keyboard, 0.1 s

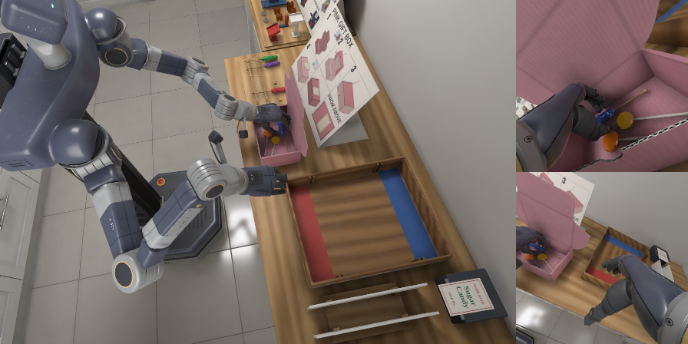R -36 745 363, -5 97 26, 98 0 18, 96, tips 15 -12 123, 21 106 124, 4 106 125, -13 107 122, -28 104 102. L 31 923 665, 34 94 6, -92 35 -17, 28, tips 15 -24 124, 24 -67 126, 6 -67 125, -10 -42 58, -22 -41 52. Base. Camera 1798, -5 88 47, 100 5 0

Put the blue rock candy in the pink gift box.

L> z4 ring 0 1 4 little 0 1 0
